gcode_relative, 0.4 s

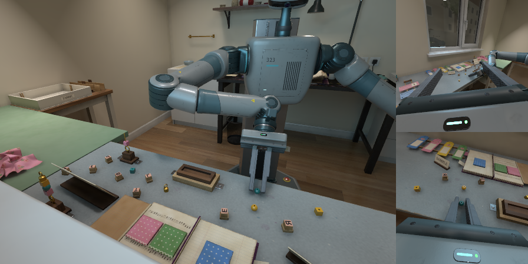R 633 -170 799, 75 -18 -64, -23 -97 0, 20. L 541 300 1091, 42 -91 -7, -88 -42 23, 128. Base. Camera 1091 -286 1192, -89 -9 -44, -9 100 -3

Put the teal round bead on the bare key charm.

T1 G91 G1 X-0.6 Y0.2 Z-0.2 A-0.2 B0.1 C0.0 S9.5
